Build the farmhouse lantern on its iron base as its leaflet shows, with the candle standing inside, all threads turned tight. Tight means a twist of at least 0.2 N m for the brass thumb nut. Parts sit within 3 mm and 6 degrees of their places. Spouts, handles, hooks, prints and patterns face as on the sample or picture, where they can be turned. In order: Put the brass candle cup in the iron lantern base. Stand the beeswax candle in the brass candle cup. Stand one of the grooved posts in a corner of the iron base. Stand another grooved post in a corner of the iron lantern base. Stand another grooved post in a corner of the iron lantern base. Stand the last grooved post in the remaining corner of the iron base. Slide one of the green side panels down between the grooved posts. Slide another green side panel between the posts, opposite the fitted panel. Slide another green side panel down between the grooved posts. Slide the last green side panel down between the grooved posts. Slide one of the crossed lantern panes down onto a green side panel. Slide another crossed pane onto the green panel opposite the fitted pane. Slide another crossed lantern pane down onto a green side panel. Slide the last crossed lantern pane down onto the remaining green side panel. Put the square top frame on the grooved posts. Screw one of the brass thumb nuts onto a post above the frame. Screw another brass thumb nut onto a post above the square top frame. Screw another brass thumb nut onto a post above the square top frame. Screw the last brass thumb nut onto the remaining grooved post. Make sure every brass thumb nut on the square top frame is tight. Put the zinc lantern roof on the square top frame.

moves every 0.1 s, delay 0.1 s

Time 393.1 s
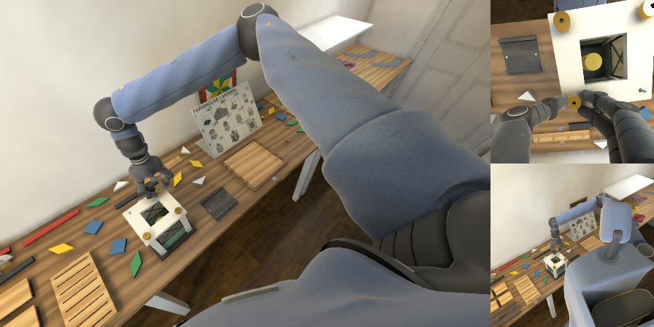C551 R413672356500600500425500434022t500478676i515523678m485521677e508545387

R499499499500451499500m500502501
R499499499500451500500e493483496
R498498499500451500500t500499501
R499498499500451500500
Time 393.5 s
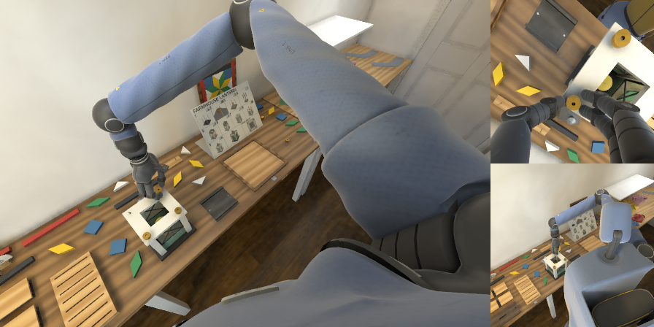C551 R413672356500600500490500400025t500476676i515523678m485523678e504536385

R499499498499451500500t500499500e491482494
R499499498500451500500
R498498498500451500500
R499499498500451500500
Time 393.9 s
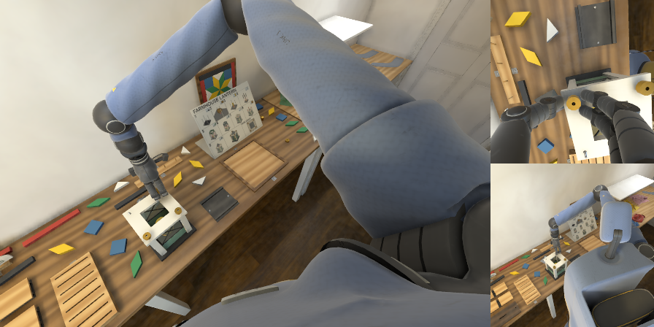C551 R412673356500600500561500421027t500474677i515523678m485523678e500528382

R499498498500451500500e488482491
R500498498500451500500
R499498498500451500500
R500499498500451500500e487482489
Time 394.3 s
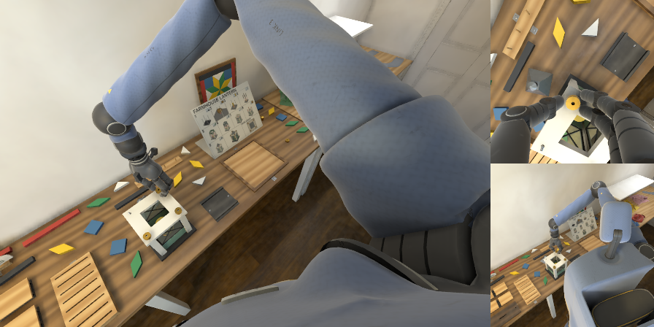C551 R412673355500600500599500484027t500474676i515523678m485523678e496520378

R500498498500450500500
R500498497500449500500
R500499498500449500500e485482486
R500499499500448500500
